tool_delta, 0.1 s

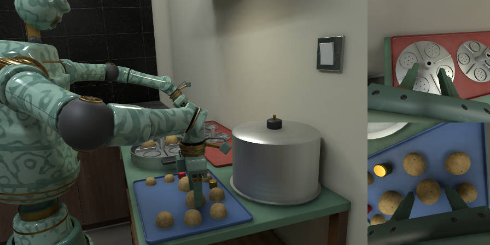R 8 373 684, 0 100 0, 14 0 -99, 66. L 34 315 1443, 64 77 -5, -8 0 -100, 44. Base. Camera 399, -2 24 97, 100 6 0

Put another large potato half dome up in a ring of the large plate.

R500500505500500500500 L500500500 B500500500
